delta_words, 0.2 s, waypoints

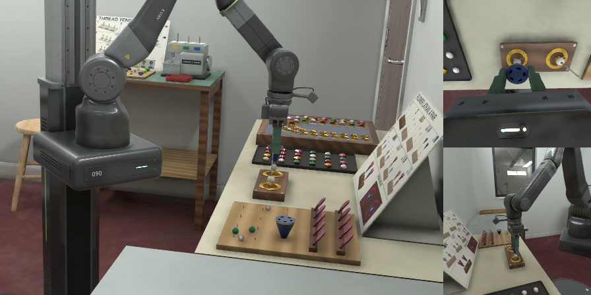R 170 449 1637, 0 100 0, -9 0 -100, 40. Base. Camera 538, 2 27 96, 100 -6 0

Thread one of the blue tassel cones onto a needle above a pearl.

R down 8 near 1 tipaway 0 open 12 B500500500
